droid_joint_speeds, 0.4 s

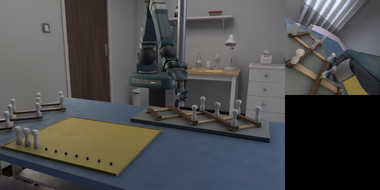R joints -48 20 126 -12 0, 405 400 881, 11 12 -99, 66 73 16, 4, tips 15 34 124, 24 53 125, 6 54 125. Torso joints 549. Base. Camera 1348 835 1127, -81 -55 -22, -56 83 -1

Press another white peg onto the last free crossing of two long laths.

[0.00, 0.01, 0.00, -0.01, 0.00, 1.00, 0.000, 0.000, 0.000, 0.000, 0.000, 0.000, 0.000, 0.000, 0.000, 0.000, 0.000, 0.000, 0.000]
